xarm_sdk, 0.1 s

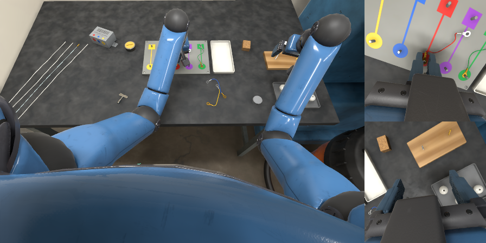R 629 -291 146, 51 -7 -86, -14 -99 0, 94. L 627 136 50, 24 10 -97, 39 -92 0, 13. Camera 88 10 642, 39 7 -92, 17 -98 0
right.set_servo_cartesian([628.9, -290.8, 145.5, -179.9, -30.8, -7.9])
right.set_gripper_position(850)
left.set_servo_cartesian([626.8, 136.2, 49.9, -180.0, -15.1, 22.7])
left.set_gripper_position(119)

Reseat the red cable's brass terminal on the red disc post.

right.set_servo_cartesian([628.9, -291.0, 145.5, -179.9, -30.8, -7.9])
left.set_servo_cartesian([627.6, 136.1, 47.7, -180.1, -15.1, 23.0])
